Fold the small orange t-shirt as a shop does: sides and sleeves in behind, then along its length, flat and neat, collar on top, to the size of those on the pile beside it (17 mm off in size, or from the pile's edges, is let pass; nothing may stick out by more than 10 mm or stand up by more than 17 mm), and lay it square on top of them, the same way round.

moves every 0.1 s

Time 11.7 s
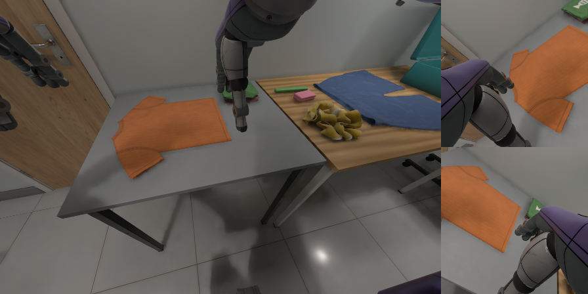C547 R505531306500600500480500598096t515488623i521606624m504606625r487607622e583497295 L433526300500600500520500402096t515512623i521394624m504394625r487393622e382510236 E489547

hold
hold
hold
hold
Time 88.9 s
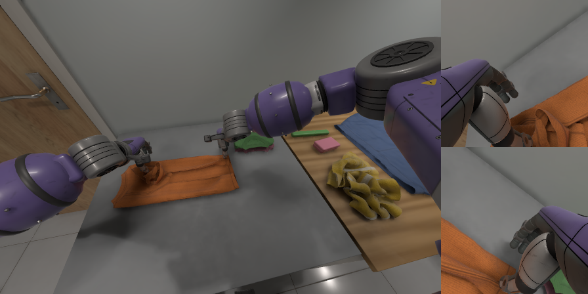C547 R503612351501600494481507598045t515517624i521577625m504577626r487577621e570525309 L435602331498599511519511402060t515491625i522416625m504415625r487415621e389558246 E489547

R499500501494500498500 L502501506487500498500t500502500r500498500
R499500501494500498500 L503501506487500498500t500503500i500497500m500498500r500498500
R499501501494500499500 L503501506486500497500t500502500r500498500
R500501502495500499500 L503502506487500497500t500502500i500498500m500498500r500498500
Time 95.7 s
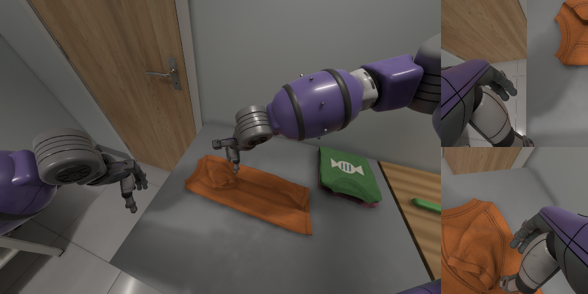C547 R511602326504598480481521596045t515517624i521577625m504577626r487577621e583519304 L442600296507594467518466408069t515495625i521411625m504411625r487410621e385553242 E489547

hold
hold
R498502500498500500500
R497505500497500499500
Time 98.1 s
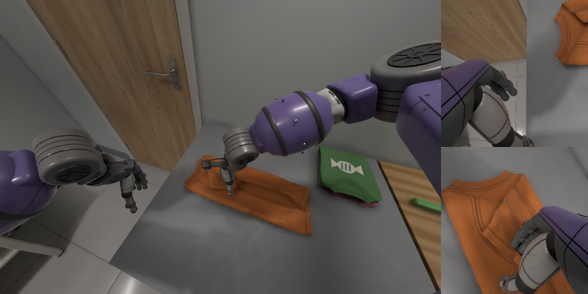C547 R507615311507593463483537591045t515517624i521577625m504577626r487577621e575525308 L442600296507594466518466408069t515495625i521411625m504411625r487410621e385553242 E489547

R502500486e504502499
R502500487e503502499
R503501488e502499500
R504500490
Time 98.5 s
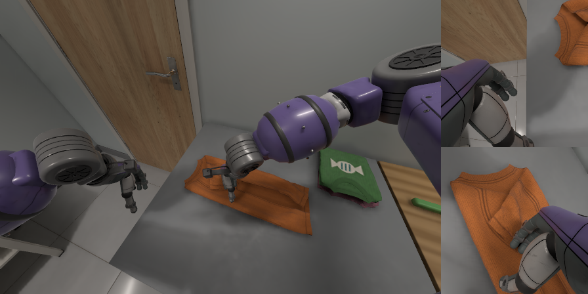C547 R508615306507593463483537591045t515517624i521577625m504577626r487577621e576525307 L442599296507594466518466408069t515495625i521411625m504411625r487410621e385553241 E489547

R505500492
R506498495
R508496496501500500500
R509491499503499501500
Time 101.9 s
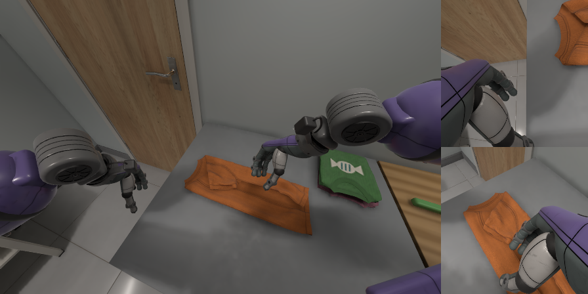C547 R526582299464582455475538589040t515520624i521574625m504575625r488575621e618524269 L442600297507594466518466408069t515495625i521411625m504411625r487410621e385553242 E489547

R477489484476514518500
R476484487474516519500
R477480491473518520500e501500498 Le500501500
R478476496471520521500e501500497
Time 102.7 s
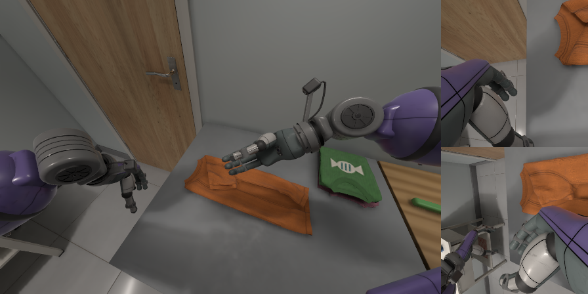C547 R506559301407495464479588542040t515520624i521574625m504575625r488575621e619525268 L442600296507594466518466408069t515495625i521411625m504411625r487410621e385554241 E489547

R497475535463529520500e502503497
R504481541462530520500e502503497
R510487546461532519500e502503497
R517496549460533518500e502503497
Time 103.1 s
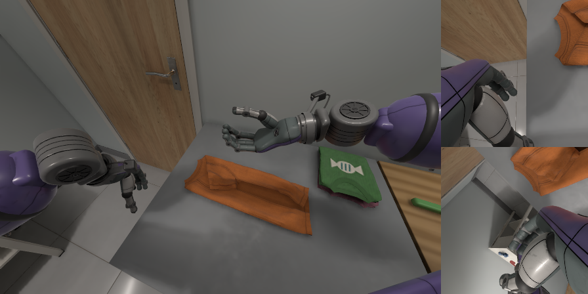C547 R507551318407465513466594507040t515520624i521574625m504575625r488575621e619527267 L442600297507594467518466408069t515495625i521411625m504411625r487410621e385554242 E489547

R523505549459533518500e502503497
R530514547458533517500
R535523542458533516500
R539531537458534516500
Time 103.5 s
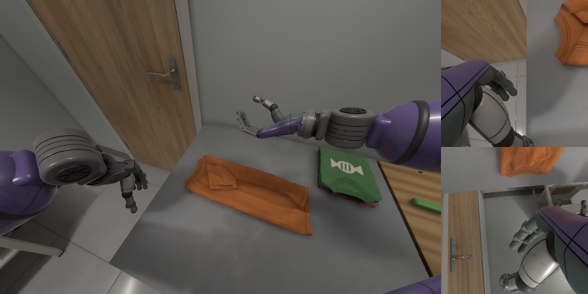C547 R523559343444477580435571475040t515520624i521574625m504575625r488575621e620528266 L442600297507594467518466408069t515495625i521411625m504411625r487410621e385554242 E489547

R540536528460532514500
R542540519460532514500e502501494
R543540510461532513500e502505493
R541540500462530512500e504505490
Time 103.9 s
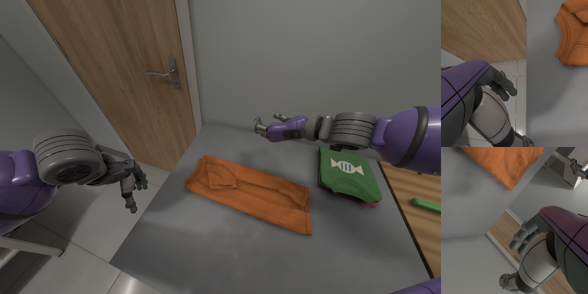C547 R543577351488524596411541479040t515520624i521574625m504575625r488575621e621529264 L442599296507594466518466408069t515495625i521411625m504411625r487410621e385554241 E489547

R539535492465528512500e504504489
R537531485466527511500
R534525480468525511500
R529518476471522510500
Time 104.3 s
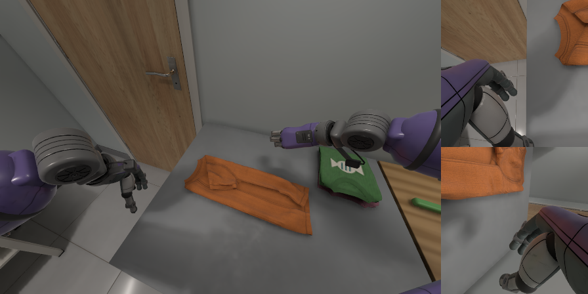C547 R560591343514567573402519501040t515520624i521574625m504575625r488575621e623531258 L442599296507594466518466408069t515495625i521411625m504411625r487410621e385554241 E489547

R526512472472519510500
R522506470474517510500e506500482
R517502470477514509500e504497483 Le499498499
R513499471479512508500e504497484
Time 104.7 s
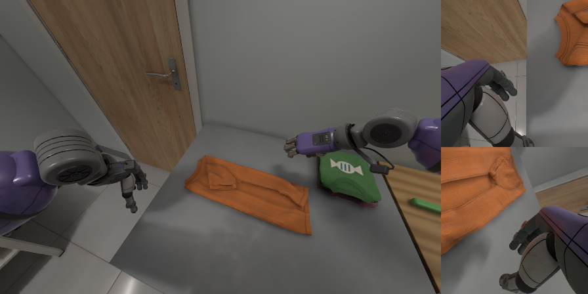C547 R568595331516589543402510518040t515520624i521574625m504575625r488575621e625531250 L442600297507594467518466408069t515495625i521411625m504411625r487410621e385554242 E489547

R511496472481510508500e503497484
R508491474483508508500e503496485 Le499498499
R506490476485507508500e502495487 Le499499500
R504491479487505507500e500497488
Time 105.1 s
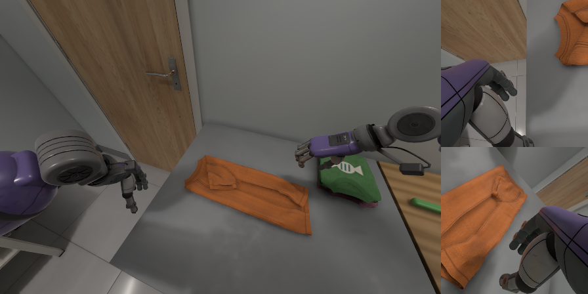C547 R572592317508599515404503529040t515520624i521574625m504575625r488575621e626530243 L442600297507594466518466408069t515495625i521411625m504411625r487410621e385553242 E489547

R503490482489504506500e501497489
R502491485491503505500e500495492
R501492488493502504500e500496495
R501494491495501503500
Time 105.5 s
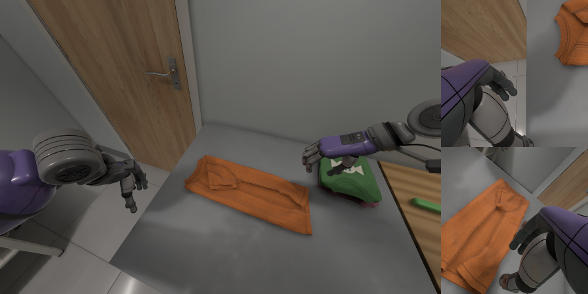C547 R572588310501600502406500533040t515520624i521574625m504575625r488575621e627528239 L442599296507594466518466408069t515495625i521411625m504411625r487410621e385553242 E489547

R501496495497501502500
hold
R500500500499500500500
hold
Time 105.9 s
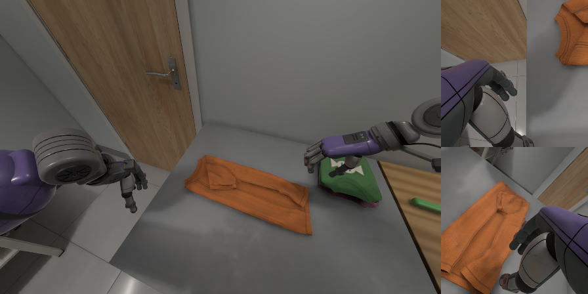C547 R572587309500600500406500533040t515520624i521574625m504575625r488575621e627527238 L442599296507594467518466408069t515495625i521411625m504411625r487410621e384553242 E489547

hold
L502500500500501500500
R500501500 L505499500500503500500r500501500
R500502500 L510498500501505500500t500499500
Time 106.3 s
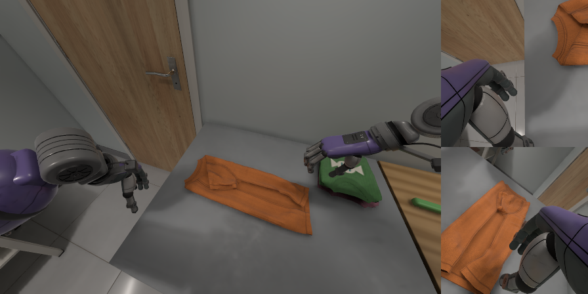C547 R572587309500600500406500533040t515520624i521574625m504575625r488575621e627527238 L443599296506594466515466407069t515495625i521411625m504411625r487411621e385553242 E489547

R500503500 L514498500501507500500i500501500m500501500r500502500
R499503500 L518497499502509500500t500496500i500503500
R499504500m500499500 L522497499502511500500t500499500i500502500m500502500r500502500
R500505500 L526496499502513500500t500496500i500502500
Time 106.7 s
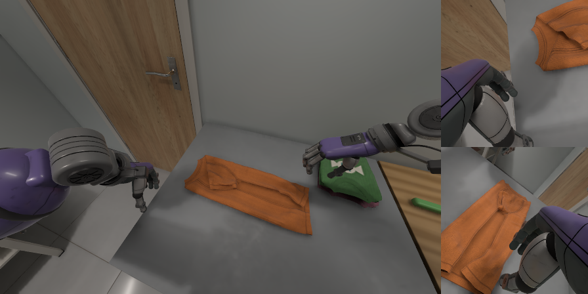C547 R572589309500600500406500533039t515520624i521574625m504574625r488575621e627528239 L451598296501595468501468405065t515493625i521413625m504412625r487413621e387555247 E489547

R500505500 L528496500502514500500t500491500i500505500m500504500r500502500
R499506500 L530496499503515500500t500499500i500501500m500501500
R499506500 L533496499503517500500t500495500i500504500m500503500r500502500
R500506500 L535495498503518499500t500502500i500499500
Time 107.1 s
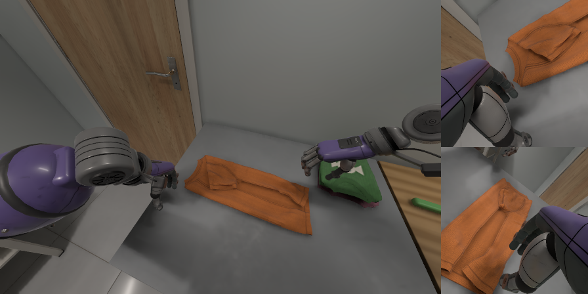C547 R572591309500600500406500533039t515520624i521574625m504574625r488575621e627528239 L463596296494596472482472406058t515489625i521416625m504415625r487414621e393558255 E489547

R500506500 L536495498503518499500t500500499i500501500m500503500r500503500
R499507500 L536496498503518499500t500501500
R499507500t500501500i500499500r500499500 L536496499502518499500t500499500i500502500m500502500r500503500
R499507500 L536496498502518498500t500496500i500502500
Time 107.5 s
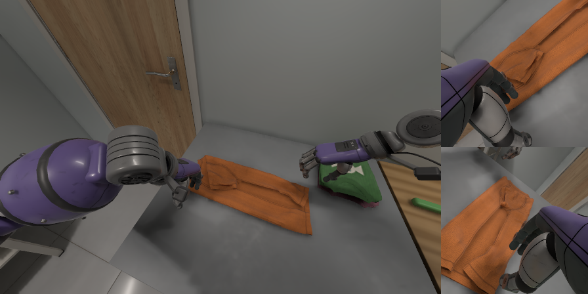C547 R572594309500600500406500533039t515520624i521573625m504574625r488575621e627528240 L480594295488597479454476415055t515488624i521418625m504418625r487418621e402560264 E489547

R500507501 L535497498503518498500t500498500i500502500m500502500r500502500
R500507500 L534498497503518498500t500497500i500502500e520500517
R500506500 L533498497502517498500t500492500i500505500m500503500r500502500
R500506500 L531498497502515498500t500499500i500501500m500501500
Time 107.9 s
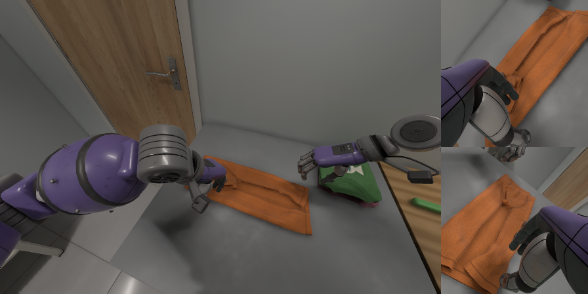C547 R571597309500600500406500533038t515520624i521573625m504574625r488574621e627528241 L495593294486598486433481429046t515482624i521422625m504420625r487420621e411561272 E489547

R499506500 L530499497502515497500t500495500i500503500m500503500r500502500
R499505500 L529499497501514497500t500503500i500499500m500501500
R500505500 L528501496501514498500t500501500i500501500
R500505501 L529502496501515498500t500502500m500501500r500501500
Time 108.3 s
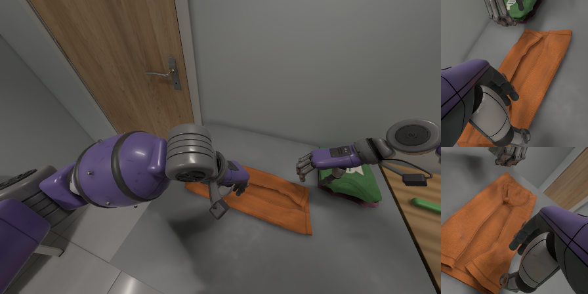C547 R571599309500600500406500533038t515520624i521573625m504574625r488574621e627528242 L507594293487599491418484445046t515483624i521422625m504422625r487421621e420562277 E489547

R499505501 L530503496501515498500t500499500r500502500
R499505500m500499500 L532504495502516497500t500499500i500501500
R499504500 L533505495502516497500t500499500r500502500
R500504500 L533506495501516497500t500496500i500503500m500502500
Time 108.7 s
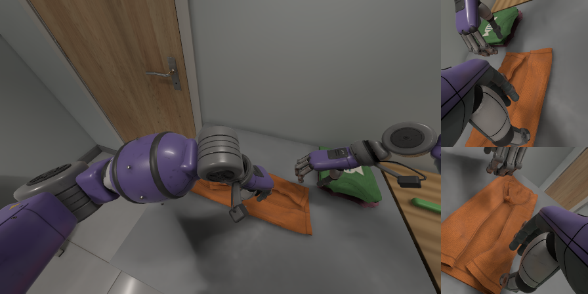C547 R571601309500600500406500533038t515520624i521573625m504573625r488574621e626528243 L521595291489599496407488466045t515482624i521423625m504423625r487423622e430563281 E489547

R500505500r500499500 L533507495500517497500t500499500i500502500
R499505500 L534507494501517497500t500496500i500503500r500501500
R499504500 L533507494501516497500t500501500i500501500r500502500
R500505500 L532508495500516497500t500501500m500501500
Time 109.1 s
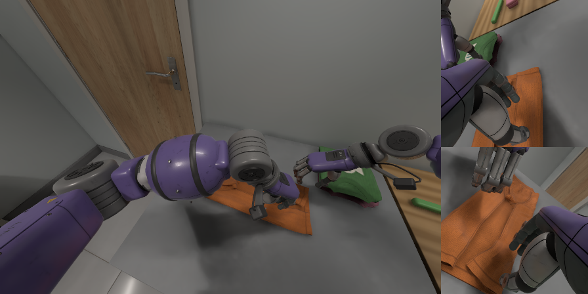C547 R571603309500600500406500533038t515520624i521573625m504573625r488573621e626529244 L536599289492600499401492490040t515480624i521426625m504424625r487425622e442565284 E489547

R500505500 L532509495500516497500t499500500i500501500e525498504
R499505500 L531510495500515497500t500499500m500502500e523490507
R499505500t500501500 L529509496500514497500t500499500m500501500r500501500e522490506
R499505500 L526509496500513497500m500501500e523497502
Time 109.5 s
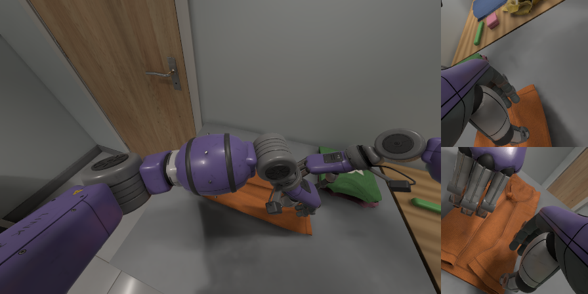C547 R570606309500600500406500533037t515521624i521573625m504573625r488573621e626529245 L549603287496600500401496512039t515480624i521427625m504426625r487426622e453562286 E489547

R500505500 L524509496500512497500t500499500i500501500r500501500
R500505500 L522510496500511498500m500501500r500501500
R500506500 L520510497500509498500
R500506500 L517509497500508498500m500501500
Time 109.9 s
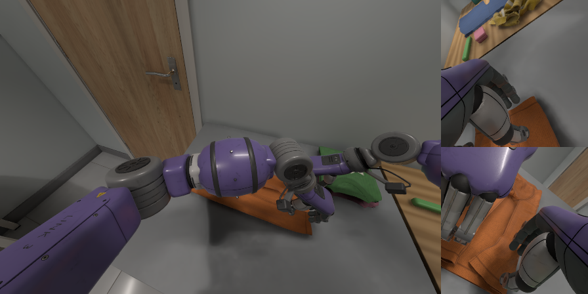C547 R570608309500600500406500533037t515521624i521573625m504573625r488573621e626529246 L558607286499600501404499528037t515479625i521428625m504427625r487427622e463563285 E489547

R500506500 L513509498499506499500
R499506500 L508509499499504499500
R499506500 L505509499500503499500
R500507500 L503508499
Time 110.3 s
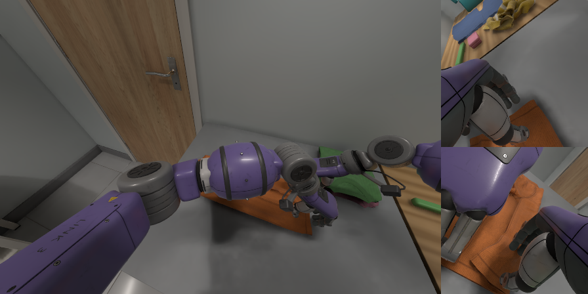C547 R570610309500600500406500533037t515521624i521573625m504573625r488573621e626530247 L562610285500600500406500533037t515479625i521428625m504427625r487427622e467565283 E489547

R500508500 L501508500
R500509500 L500510500
R500510500 L500510500
R500510500 L500509500
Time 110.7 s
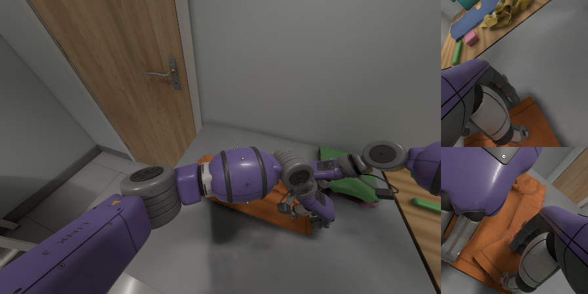C547 R570615309500600500406500533037t515521624i521573625m504573625r488573621e626530248 L562615285500600500406500534037t515479625i521428625m504427625r487427622e468567282 E489547

R500509500 L500509500
R500508500 L500509500
R500507500 L500507500
R500507500 L500506500
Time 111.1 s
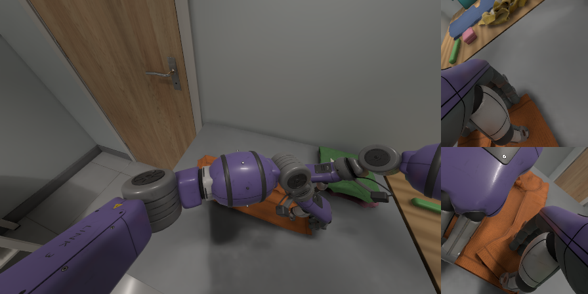C547 R570618309500600500406500533037t515521624i521573625m504573625r488573621e625531250 L562618285500600500406500533037t515479625i521428625m504427625r487427622e468569281 E489547

R500506500 L500506500
R500505500 L500505500
R500505499i500499500 L500505500
R500505499 L500505500
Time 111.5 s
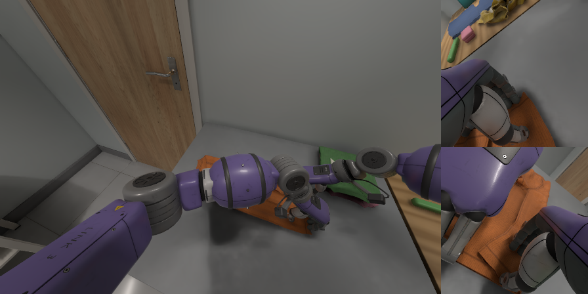C547 R570620309500600500406500533036t515521624i521573625m504572625r488573621e625532251 L562620285500600500406500533037t515479625i521428625m504428625r487427622e468570280 E489547

R500505500 L500504500
L499504500
R501504500 L499504501t500499500
Rm500501501
hold
Lm500499501
Rm500502501
Rt500502500i500499500m500500501r500498500 Lt500498500i500501500m500501501r500502500
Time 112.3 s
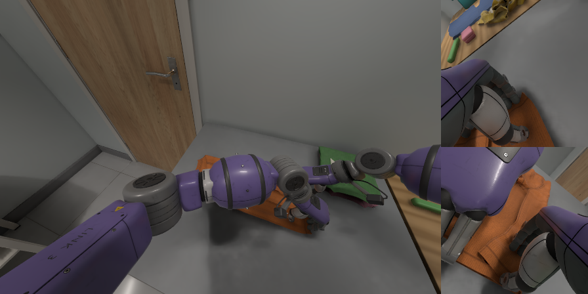C547 R570621310500600500406500533036t515521624i521572625m504571625r488573621e625532252 L562621285501600500406501533036t515479625i521428625m504428625r487427622e468570280 E489547

R500503500t500506499i500497500m500499500r500494500 Lt501494499i500503500m500501500r500506500
Rt501513498i500494499m500497500 L498503501t501488498i500506499m500502499r500506500
R499503501t502521495i500489498m500495499r500495500 L497503501t502481496i500510498m500505499r500505500
R499503501t502524492i500485496m500493498r500497500 L496503502t502478493i500513496m500507498
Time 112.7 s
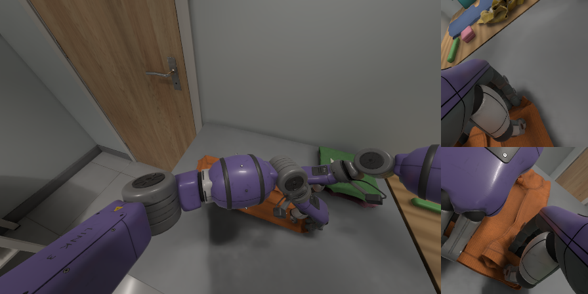C547 R569621310500600500406500533013t516537621i521564624m504567624r488567621e625532252 L562621285501600500406501533016t516465622i521435624m504432624r487433622e468570280 E489547

R499502501t502517494m500493499r500496500 Lt502481494i500512497m500507499r500503500
Rt500507498i500493499r500496500 L497502501t501490496m500505499r500504500
R499501500t500500501i500497500r500496500 L497502501t500496499i500505499m500503500
R498501500m500498501r500496500 L497502501m500503500r500504500
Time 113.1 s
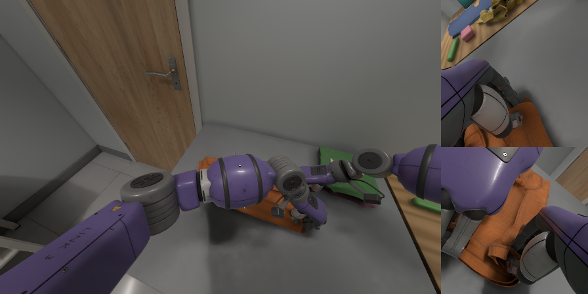C547 R569621310500600500406500533001t517544619i521559623m504562623r488562621e625532253 L561621285501600500406501533004t517457620i521440623m504436623r487437622e467570280 E489547

R498501501t499499502r500496500 L497502502t500497499i499505499
R498501501t499498502i500498500 L497502502t500494499i499506499m500504500
R498502501r500498500 L497502502t500493498i499507498r500502500
R498502501i500498500m500499500r500498500 L496502501t501489496i500509497m500505499r500502500
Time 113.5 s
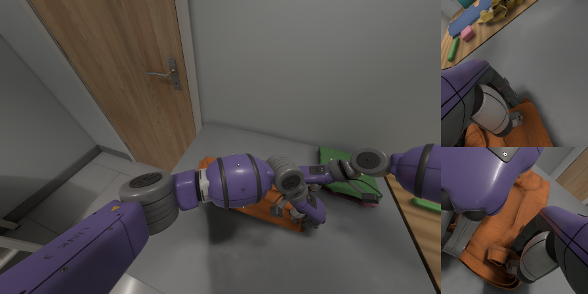C547 R568621310500600500406500533001t516542621i521557623m504559623r488559621e624532253 L560621286501600500406501534003t517457621i520440624m504438624r487440622e466570281 E489547

R498502501t500501500m500499501r500498500 L496503502i500510497m500506498r500503500
R498501501t500503499i500498500r500498500 L497503502t501486494i500512496m501507498
R498501501t500508497i499495499m500498500 L497502502t502483492i499514495m501507498
R498502501t501512496i499493498m500497499r500498500 L496502501t502482492i499515495m501507498
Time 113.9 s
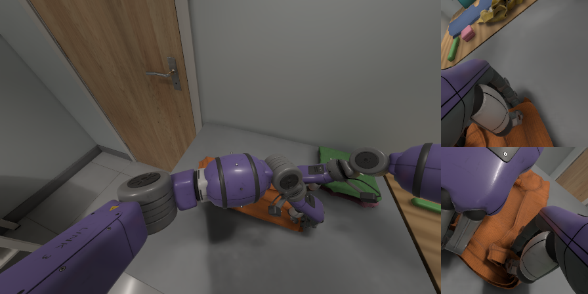C547 R567621311500600500406500533000t516541622i521556624m504557624r488556621e624533254 L559621286501600500406501534001t517456621i521440624m504440624r487442622e466570281 E489547

R497502501t501515494i499491497m500496499 L496503501t502481491i499516494r500502500
Rt502519491i500488495m500495498 L497503502i500517494m500507498
R498502500t502521490i500486495m500495498r500499500 L497503502t502480490m500508497r500502500
R498502501r500499500 L496503502i500518493
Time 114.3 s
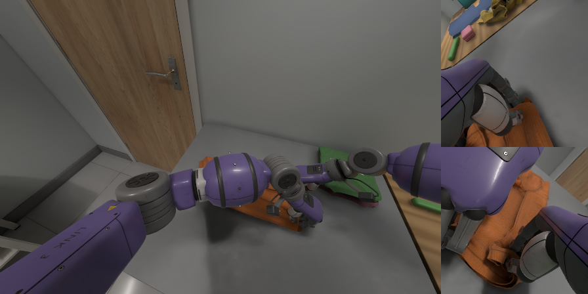C547 R566621311500600500406500533000t516542622i521556624m504555623r488555621e624533254 L559621286501600500406501534001t517456621i521440625m504441624r487443622e465570281 E489547

Rt502520491i499487495r500499500 Lt502479490i499518493m500508497r500502500
R499502500t502519492m501495499r500499500
Rt502521490i498486494r500499500
Rt502524489i498484494m501494498r500499500 Li499519493m501508497r500502499
R500502500t503524488i499484493m500493497r500499500
Rt503525488i500483493r500499500 Lt502478489
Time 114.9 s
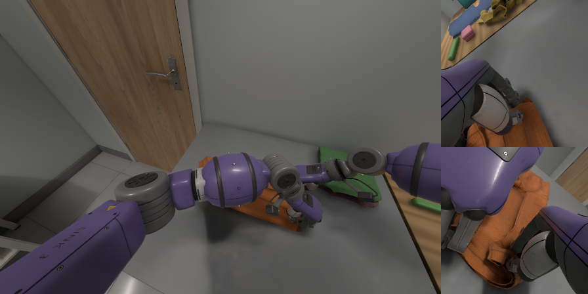C547 R566621311500600500406500533000t516543622i520556625m504554624r488553621e624533255 L558621286501600500406501534000t518456621i523440625m504442625r487445622e464570281 E489547

Rr500499500 Lm500509497
Rr500499500 Li497519492m500509496
Ri498482492r500499500 Lr500502500
Rr500499500
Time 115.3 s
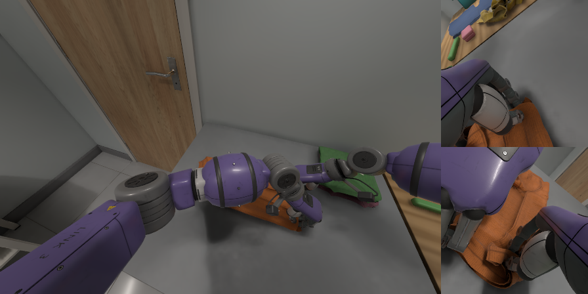C547 R566621311500600500406500533000t517545622i526554625m504553623r488551621e624533255 L558620286501600500406501534000t517456622i522440625m504442625r487446622e464570281 E489547

Ri496483493m501494498 Li498520492
Rt502524488r500499500
hold
Ri495484493m501493497r500499500 Lt502477488
Rt504524487
hold
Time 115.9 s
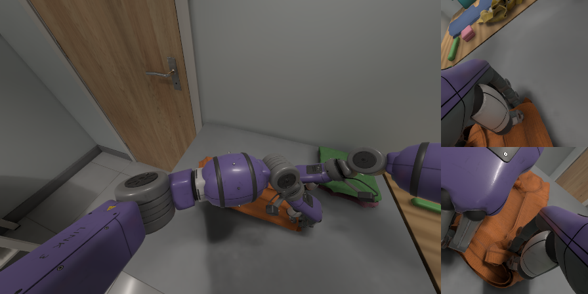C547 R566621311500600500406500533000t515545622i524554625m504553624r488550621e624533255 L558620286501600500406501534000t517457622i522441626m504442625r487447622e464570281 E489547

R500500501i495483492 L498501501
R500498501 L498499501e497496503
R500494501500500499500t504524487 L498495501500500499500m500509496
R499489500500500498500i503479491 L498490501499500498500
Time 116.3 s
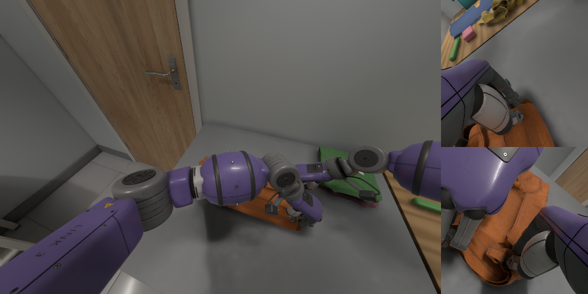C547 R566619311501600500406501533000t516546622i516557626m504553624r488550621e624532254 L557619286502600500406502534000t517457622i522441626m504443624r487447622e463569281 E489547

R499486500499500498500 L499487501499500498500
R499485501499500498500 L499485501499500498500
R499486501499500498500 L499486500499500497500t502476488
R499488500 L499488500
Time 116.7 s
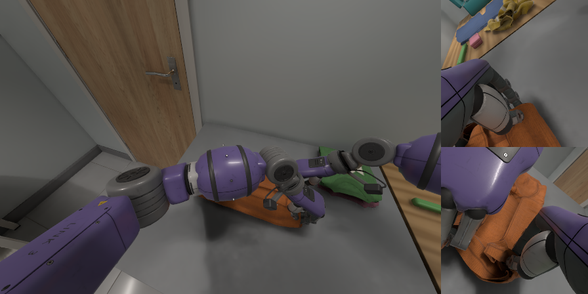C547 R565613311504600498406504533000t516546622i516557626m504553624r488550621e625531252 L557613287505600498406506533000t517456622i522441626m503444624r487447622e461568282 E489547

R499491500500500499500 L499491500499500498500i498520492
R500494501500500499500 L499493500r500501500
R500497500
R499499500 Lm501508497
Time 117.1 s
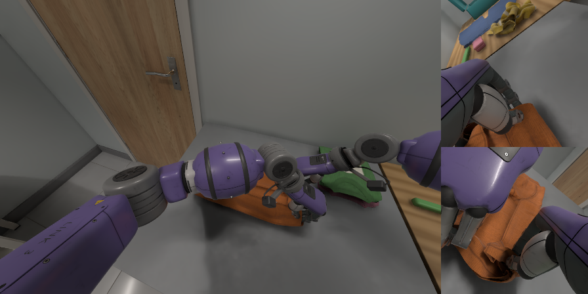C547 R565610311505600498406505533000t516546622i516557626m504553624r488550621e625531251 L557610287507600498406507533000t517456622i521441626m503444624r487448622e460568283 E489547

hold
Li499521491
Lt502476488m501508496
R500499500 L500499501
R498494502 L497494502500500499500
R495489503499500499500 L494488504500500498500e491490506
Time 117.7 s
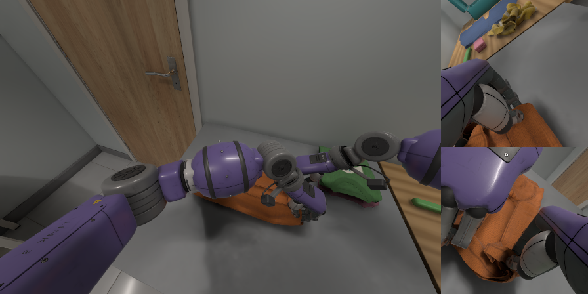C547 R565609311505600499406505533000t516546622i516557626m504553624r488550621e625531252 L556609287507600497406508534000t517456622i521441626m504444625r487448622e459567283 E489547

R493485503499500498500 L492485504499500498500e487484509
R493483504499500497500 L492483504498499497500e487486507
R492481505499500497500 L491482504498500496500e485487506
R490481504499500497500 L489481505499500496500e484486506
